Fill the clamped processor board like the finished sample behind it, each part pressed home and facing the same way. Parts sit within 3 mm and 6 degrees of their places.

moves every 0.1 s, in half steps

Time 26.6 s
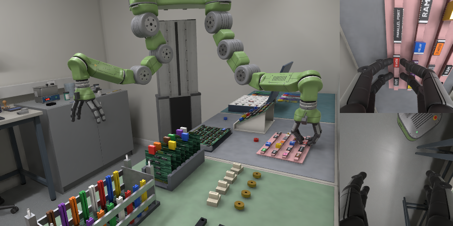C514 R401568515500600500592500462126t518426647i518574647m482574647r482426647e460525560 L638597485508599511421500562014t518514647i518485647m482486647r482515646e594531545

Lt500497499i500506498m500505498r500495498
Lt500496498i500507498m500506498r500494498
L497502503i500507498
L499490504
L499472504
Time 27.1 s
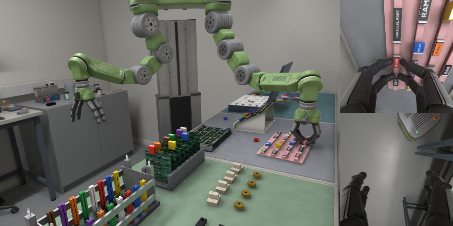C514 R401568515500600500592500462126t518426647i518574647m482574647r482426647e460525560 L638597485508599511421500562012t518514646i518486646m482491645r482510645e594532545

L494446503500508500500
L483432509500518503500t500497499i500504498m500499500r500501500
L456442521500538506500
L429462531500558508500t500496499i500505498m500500499r500500501
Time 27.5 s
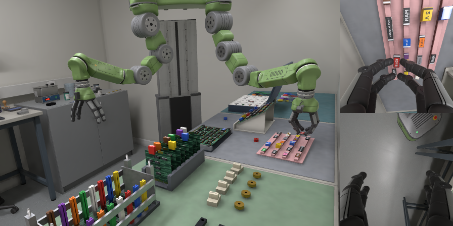C514 R401568515500600500592500462126t518426647i518574647m482574647r482426647e460525560 L634585487508599509431499572012t518514646i518486646m482491645r482510644e591533548

L415484534503582511500i500506499m500501500r500499500
L411496533501598513500
L407502531499608513500t500495498i500507498m500501500r500498499
L402502530499610513500m500501500
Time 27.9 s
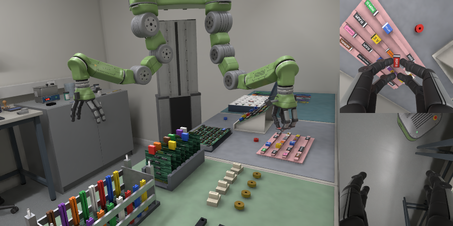C514 R401568515500600500592500462126t518426647i518574647m482574647r482426647e460525560 L615583493505600504490496599012t518514646i518486647m482492645r482509645e582539559

L401502531499610510500
L398502531496612510500
L395502534494612508500
L393500534492610506500
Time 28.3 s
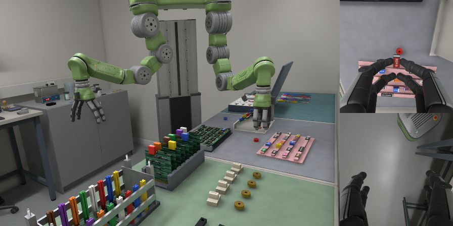C514 R401568515500600500592500462126t518426647i518574647m482574647r482426647e460525560 L594584499500600499565501576011t518514646i518486647m482492644r482508644e573542571

L390500537492610503500
L390500540492610503500
L391498544490608501500
L391500547489606500500
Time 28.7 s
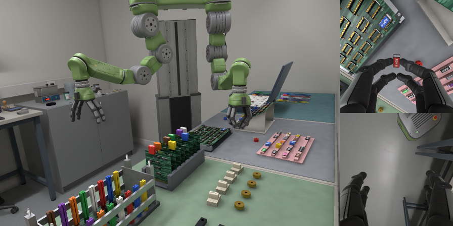C514 R401568515500600500592500462126t518426647i518574647m482574647r482426647e460525560 L573584506497600494599504516011t518514646i518486647m482492644r482508644e568543585

L402508544489596500500
L418518540490580499500
L448524527493556499500
L475524514494534500500
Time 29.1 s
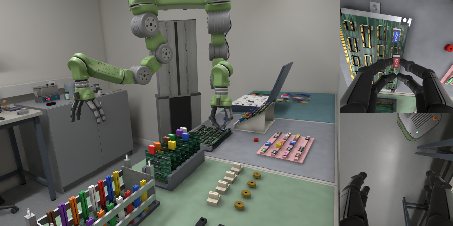C514 R401568515500600500592500462126t518426647i518574647m482574647r482426647e460525560 L553586514494599489587500450011t518514646i518486647m482492644r482508644e568544595

L492516506497516503500t500496499i500506498m500499500r500501501
Lt500497499i500505498r500502501
L501500501
hold
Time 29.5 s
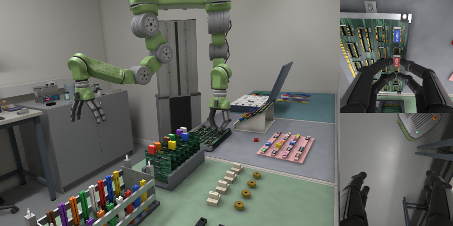C514 R401568515500600500592500462126t518426647i518574647m482574647r482426647e460525560 L552589515492599488583500444012t518514646i518486647m482492644r482510645e569544596

hold
hold
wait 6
L503504506
L507506510
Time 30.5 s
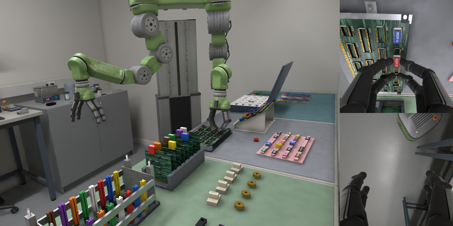C514 R401568515500600500592500462126t518426647i518574647m482574647r482426647e460525560 L552589515492599489583500445012t518514646i518486646m482492644r482510645e569544596

L507510510500498500500
L506512508
L503512506
L501508501
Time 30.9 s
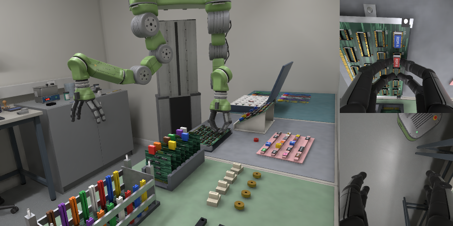C514 R401568515500600500592500462126t518426647i518574647m482574647r482426647e460525560 L553592517492599489584500445012t518514646i518486646m482492644r482510645e569544598

L500506500
L501506501t500497499i500504499
L501504501t500499500i500501500
L501502501t500501500i500499500
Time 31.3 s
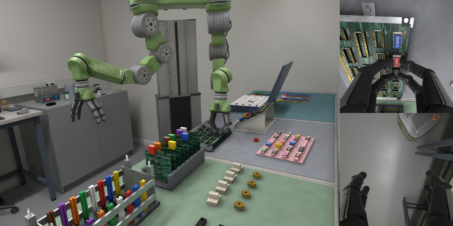C514 R401568515500600500592500462126t518426647i518574647m482574647r482426647e460525560 L553593516492599489584500445013t518514647i518486647m482492644r482510645e569545599

Lt500502500i500499500m500498500r500502500
Lt500502500i500498500m500497500r500503500
Lt500503500i500497500m500496500r500504500
hold
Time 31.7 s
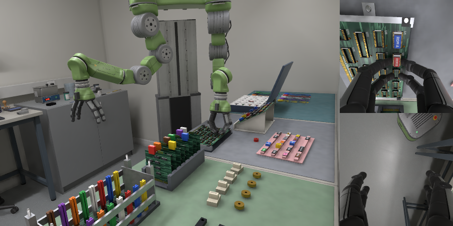C514 R401568515500600500592500462126t518426647i518574647m482574647r482426647e460525560 L553593516492599489584500445017t518517646i518484646m482489644r482513645e569545598

Li500497500
hold
Li500498500
L503502500t500501500i500498500
hold
Lt500502500i500499500
Li500500501
L501500501
Li500501501
